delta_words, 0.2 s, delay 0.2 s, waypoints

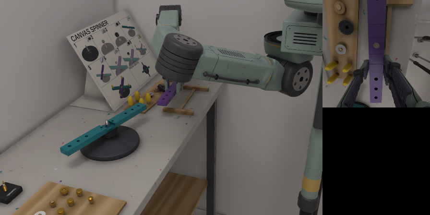R 14 522 1191, 0 100 0, 93 0 -36, 31. Camera 595, -2 45 89, 100 5 0

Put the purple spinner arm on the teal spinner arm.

R left 37 up 48 near 58 ccw 14 close 10
